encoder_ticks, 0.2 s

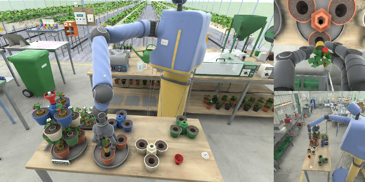R joints 94 7 -119 62 -66 16 28, 939 -9 177, 0 -1 -100, -50 87 0, 23, tips 0 -23 176, 15 22 177, -15 24 178. Torso joints 932. Base. Camera 1279 432 895, -70 -47 -54, -56 83 1
3115,2130,689,2757,1300,2229,2365,23,0,-23,176,15,22,177,-15,24,178,932,0,0,2048

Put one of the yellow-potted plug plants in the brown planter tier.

3095,2126,683,2742,1313,2222,2353,9,0,-17,175,15,19,176,-15,18,177,932,0,0,2048
